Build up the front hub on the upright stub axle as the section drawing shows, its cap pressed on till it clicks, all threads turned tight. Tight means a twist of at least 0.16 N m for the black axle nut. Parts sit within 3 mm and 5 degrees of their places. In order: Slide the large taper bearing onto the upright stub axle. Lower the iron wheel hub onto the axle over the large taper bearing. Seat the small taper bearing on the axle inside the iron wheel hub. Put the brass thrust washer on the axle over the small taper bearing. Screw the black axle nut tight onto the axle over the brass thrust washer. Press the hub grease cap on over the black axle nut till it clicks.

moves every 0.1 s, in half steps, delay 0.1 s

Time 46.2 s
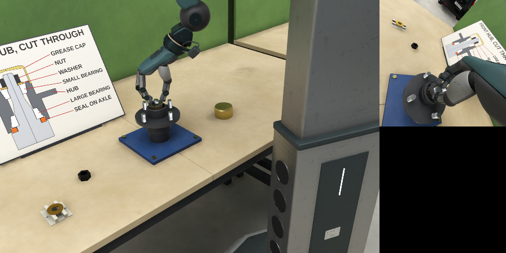C530 R472615488500600500400500497017t515530624i524562626m507563626e486476492

R500508500
R500512500i500501500
R502514500
R500518500
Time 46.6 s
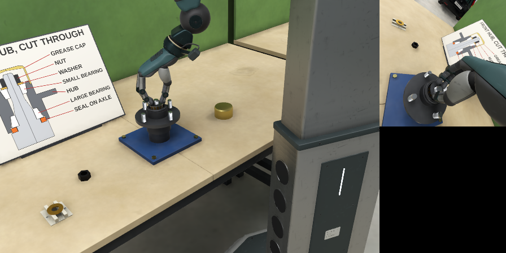C530 R472616488499600500400499497017t515530625i524562625m507562626e486477492

R500526500t500502500
R500526500m500501500
R502528500
Rt500502499
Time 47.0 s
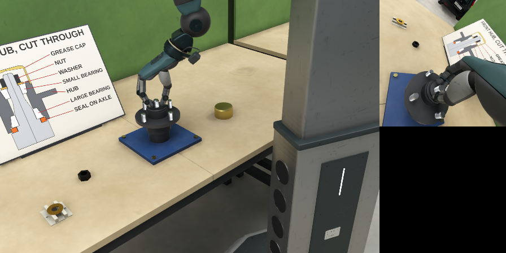C530 R472618488499600500400499497016t515530625i524561625m507561625e485479492

R500522502500500498500i500502501
R500512502
R502498500m499502501
R502484500t501505499i500501500m500500501
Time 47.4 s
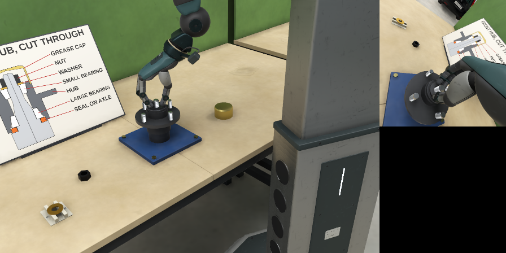C530 R472618488500600500400500497016t515530624i523561625m507561625e485479492

R500472502t501509498i500498499m500497499
R500476500t500499500i501500500m501500500
Ri500501501m500501500
hold
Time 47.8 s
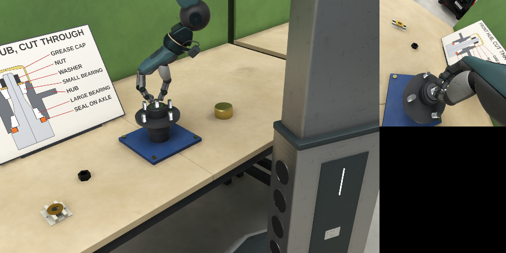C530 R472614488500600500400500497014t515533624i524562625m507562625e486475492

Rt500498501
hold
Rt500496501i500506501m500497498
Rt500483503i498520503m499486486
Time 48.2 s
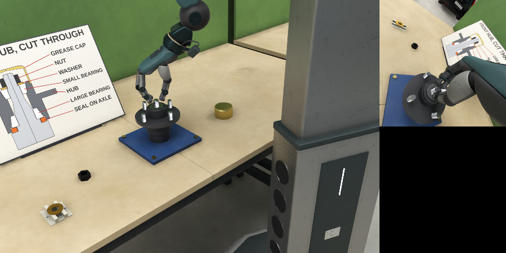C530 R472615488500600500400500497017t515530625i524564626m506561625e486475492

Rt500470502i496533501m499480467
Rt501466499i495533497m499488460
Rt501475496i495522495m501497468
Rt500485496i495510496m501501483
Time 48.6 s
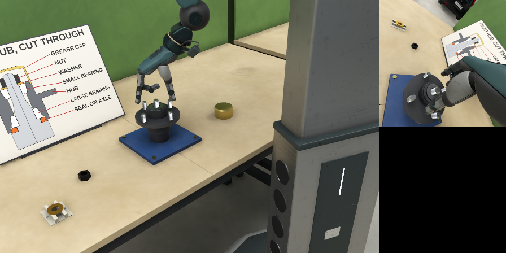C530 R472615488500600500400500497061t515495625i518600626m505544582e486475492

Rm501500493
hold
hold
Rt500499500m500500499
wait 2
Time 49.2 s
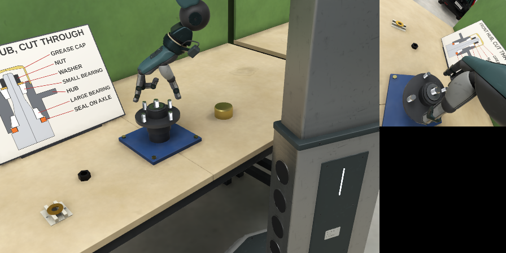C530 R472615488500600500400500497069t515488623i515601625m506544575e486475492

B500500502
B499500508
B498500516
B498500524
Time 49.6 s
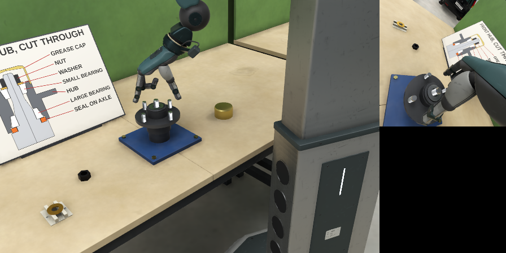C530 R472615486500600500400500495069t515488623i515601625m506544574e486475490

B497500531
B496500539
B495500546
B495500553
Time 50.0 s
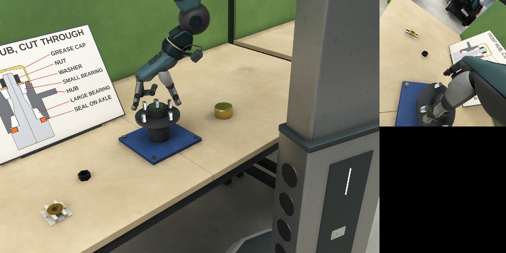C530 R472615473500600500401500484069t515488623i515601625m506544574e486475479

B494500559
B494500564
R500500498 B493500569
B493499575
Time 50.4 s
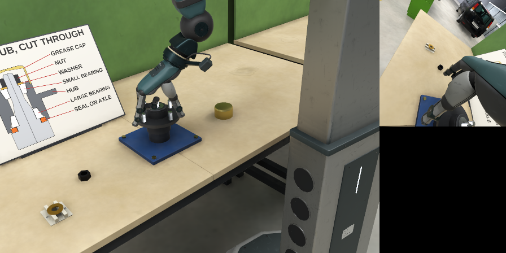C530 R476615453500600500406500467069t515488623i515601625m506544574e489475461

B492499579
B492499582
R502498500 B492499584
B492499586
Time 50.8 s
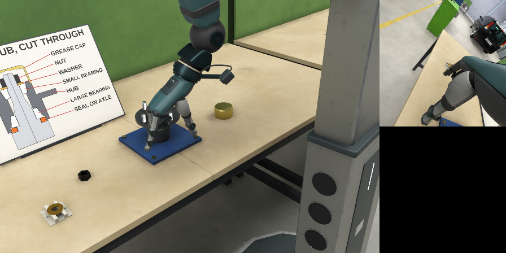C530 R485615431500600500414500448069t515488623i515601625m506544574e494475444

B491499588
B491499588
B491499589
B491499587
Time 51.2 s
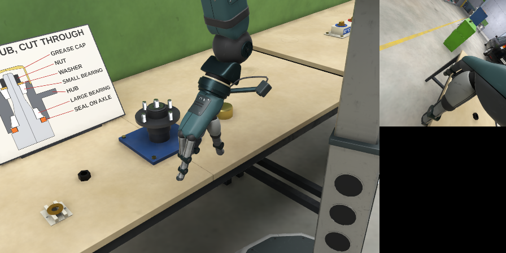C530 R502614407500600500430500428069t515488623i515601625m506544574e508475423

B491499586
B492499583
B492499581
B493499577
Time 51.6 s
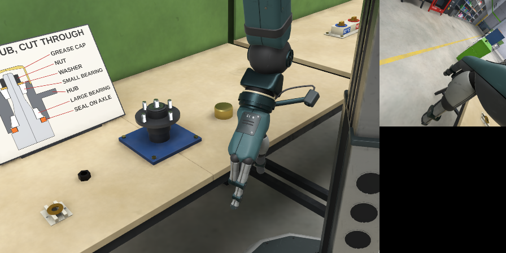C530 R526614387500600500452500412069t515488623i515601625m506544574e530475401

B493499572
B494499568
B494499562
R500500500 B494499556
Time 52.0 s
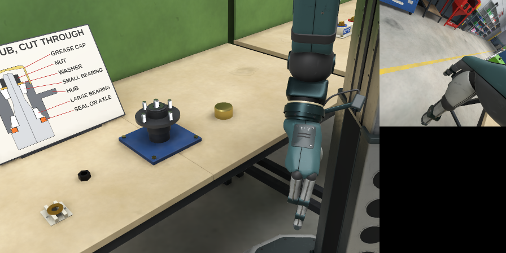C530 R545614378500600500468500405069t515488623i515601625m506544574e544475394

B495499549
B496499543
B497499536
R498500502 B497500529
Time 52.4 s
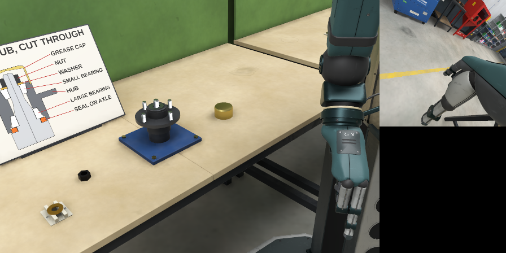C530 R560614373500600500482500402069t515488623i515601625m506544574e557475388

B498500521
B499500513
R498500500
hold
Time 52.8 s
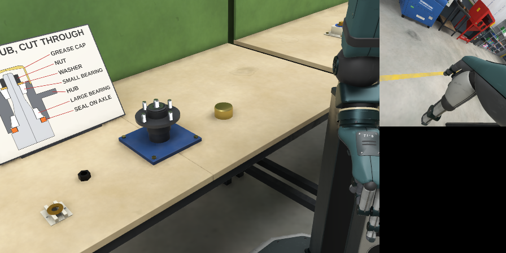C530 R566614371500600500487500401069t515488623i515601625m506544574e564475386

hold
hold
R496500502500502500500t500501500i500501500
R473504509500508500500t500512501i500489500
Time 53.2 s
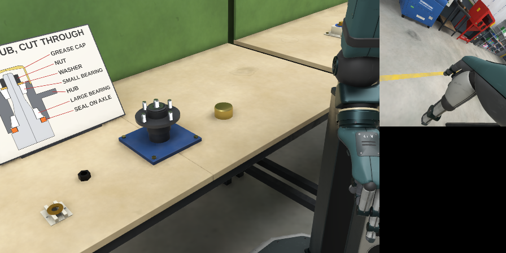C530 R565615371500600500486500401069t515488623i515601625m506544574e563475386

R444510517500516500500t500515501
R416514528500526500500t500514498i500490496
R397516534500532500500t500511492i500490486
R387518535500534500500t501513484i501489483
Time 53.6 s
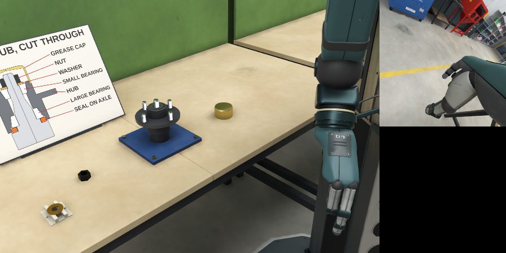C530 R553617375500600500473500404046t515504623i515587623m506544574e555477387

R385518534500536500500t501510486i501492487
R385518536500534500500t500504491
R385518538500534502500t499501498i499501500
R385518538500532502500t500504499i500498499m500500499
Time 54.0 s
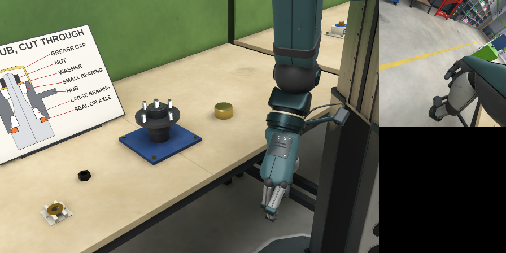C530 R530621382500600500450500413030t516515608i516577608m506544574e536481394

R385518538500532500500t500501500m499500500
R385518538500530500500t500503500i501495498m500500498
R385518538500530500500t500500499i500501500m500500501
R385518538500528502500
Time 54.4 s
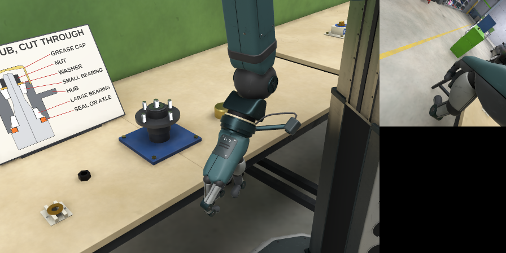C530 R507624389500600500432500426026t516518608i517574607m506544573e519484405

R387518539500526502500m500500501
R387518539500524502500
R387518539500524500500
R386518541502522500500
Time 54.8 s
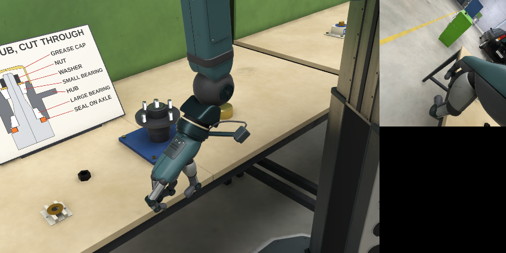C530 R481629397500600500418500442027t516517607i516576607m506544574e506488419

R387518539500520500500
R387516539500520502500
R389518539500518502500
R389518539500518502500
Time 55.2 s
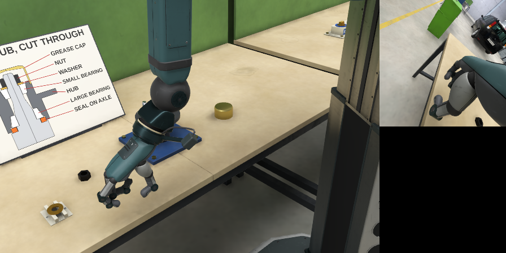C530 R458633404500600500411500454027t516517607i516576607m506544574e499494429

R389518539500516500500
R387518539500516500500
R389516537500514502500
R399516534500512502500
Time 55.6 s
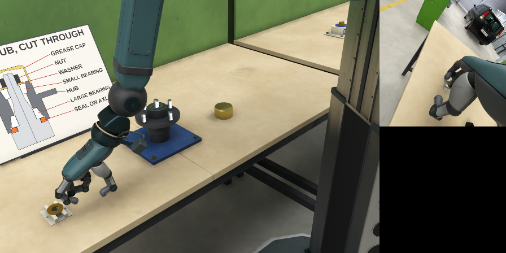C530 R435636411500600500406500465027t516517607i516576607m506544574e496504438

R412514530500510502500
R428512526500508502500
R447508520500506502500
R473504511
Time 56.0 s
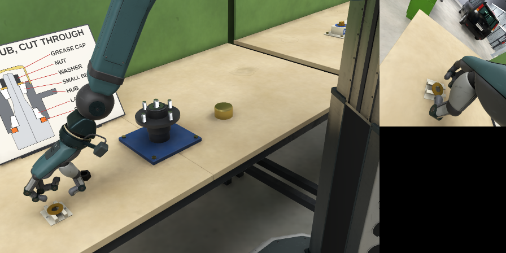C530 R421639416500600500405500470027t516517607i516576607m506544574e495513443

hold
hold
R500500500500500500500
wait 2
R498512500
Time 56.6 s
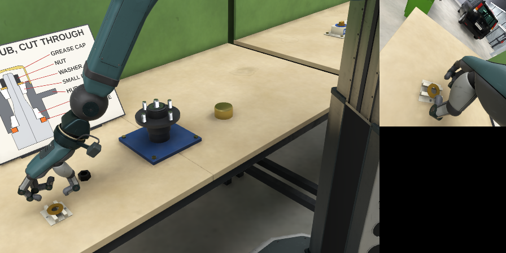C530 R419639416500600500404500471027t516517607i516576607m506544574e496516444

R496526498
R498536498
R498536498
R500528498
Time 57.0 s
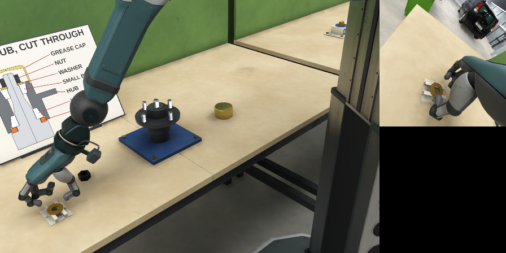C530 R418644416500600500404500471027t516517607i516576607m506544574e498525445

R500518500
hold
R500502500
hold
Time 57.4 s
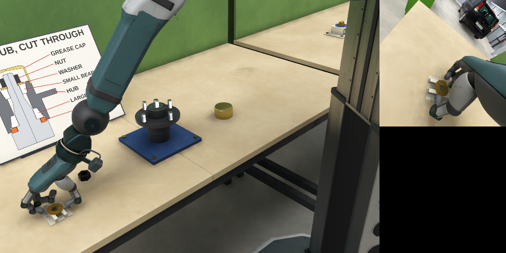C530 R418648416500600500404500471027t516517607i516576607m506544574e500528445

R500500500
Rt501505500i501495501
hold
Ri501495500
Rt500502500i500495500
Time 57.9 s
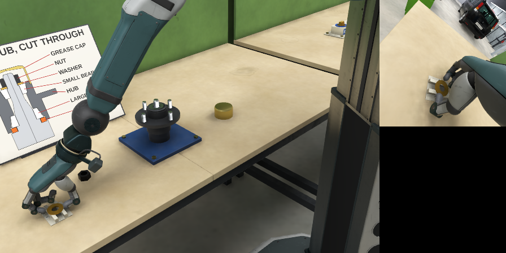C530 R418648416500600500404500471021t517521607i517572608m506544574e500528445

Ri500495500
Rt500501500i500495500
Rt501503500i501495500
Rt500501499i500498499
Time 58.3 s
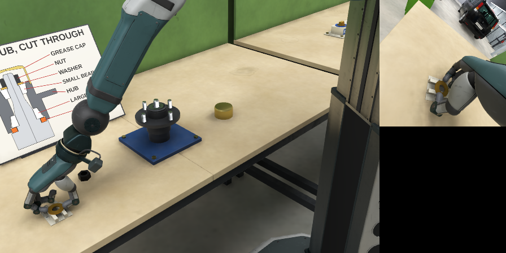C530 R418648416500600500404500471018t517522607i517567608m506544574e500528445

Rt500503499i501497498m500500497
Rt500503498
Rt500504499i501495498m500500497
Rm500500497
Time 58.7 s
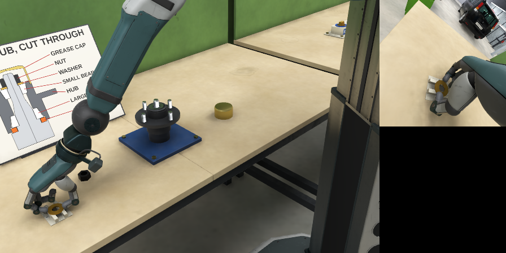C530 R418648416500600500404500471017t517523607i517568608m506544572e500528445

hold
Rm500500497
hold
R500498500m500500497
R500490500
